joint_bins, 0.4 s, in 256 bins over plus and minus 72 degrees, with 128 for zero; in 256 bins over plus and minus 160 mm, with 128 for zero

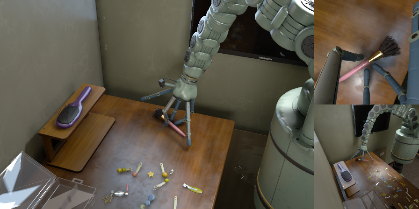R joints -30 23 20 21 11 6 57, 513 175 767, 11 27 -96, 25 -94 -24, 29, tips 0 -21 191, 135 -44 168, 12 17 192, -12 17 191, -138 -45 166. Torso joints 209. Camera -414 706 1644, 71 -36 -60, -45 -89 1

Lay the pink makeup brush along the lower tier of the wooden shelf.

127 128 129 128 128 128 127 16 128 132 128 128 128 128 125 124 128 131 125 128 128 128 128 128
